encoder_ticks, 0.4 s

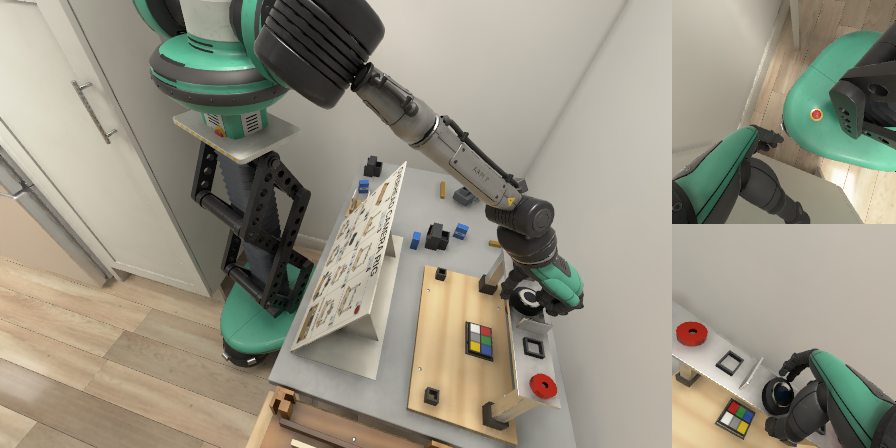R joints 69 140 -112 98 72 -20 44, 26 -740 1011, 0 0 -100, 40 -92 0, 60, tips 14 8 124, 24 83 125, 6 83 125, -10 42 57, -22 41 52. L joints -1 8 -3 21 31 -27 -38, 70 271 516, -64 5 -76, -74 23 64, 96, tips 15 12 123, 21 -106 124, 4 -106 125, -13 -107 122, -28 -104 102. Torso joints 410. Base. Camera -420 -652 1484, 54 44 -72, 65 -76 3
2838,3635,771,3168,2864,1818,2552,60,14,8,124,24,83,125,6,83,125,-10,42,57,-22,41,52,2042,2139,2010,2287,2404,1743,1617,96,15,12,123,21,-106,124,4,-106,125,-13,-107,122,-28,-104,102,410,0,0,2048

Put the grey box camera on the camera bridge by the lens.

2757,3650,818,3190,2942,1835,2525,61,15,8,124,24,85,125,6,84,125,-10,39,64,-21,40,58,2037,2140,2006,2297,2403,1740,1624,96,15,12,123,21,-106,124,4,-106,125,-13,-107,122,-28,-104,102,410,0,0,2048
